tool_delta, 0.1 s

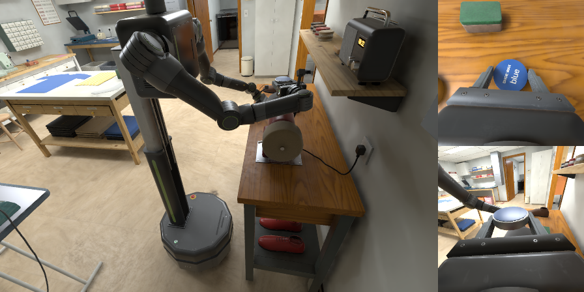R 261 364 947, -14 1 99, 99 0 14, 69. L 296 686 1286, 64 72 -26, -37 0 -93, 76. Camera 1553, -5 59 80, 100 9 0

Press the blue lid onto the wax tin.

R500500500500500500490 L515504486498500502490
